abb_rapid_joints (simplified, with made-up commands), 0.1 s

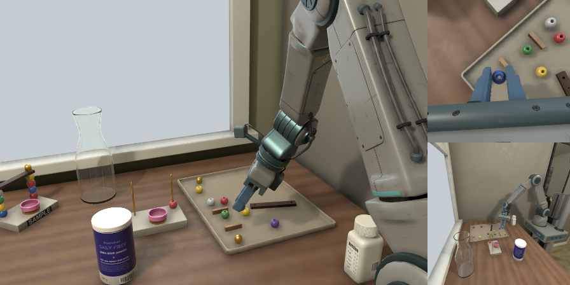R joints -7 28 -18 120 66 39 62, 548 34 87, 28 42 -86, 82 -57 -1, 20. Torso joints 488. Base. Camera -185 346 541, 88 -30 -36, -33 -94 -2
MoveAbsJ [-7.2,27.6,-18.1,119.6,65.6,39.4,62.0], v10, fine, tool0;
g_MoveTo 20.1;
Set_torso [487.8];
Set_base [0.0,0.0,0.0];

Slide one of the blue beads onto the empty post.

MoveAbsJ [-13.5,27.2,-18.3,116.0,64.1,36.4,74.2], v300, fine, tool0;
g_MoveTo 16.2;
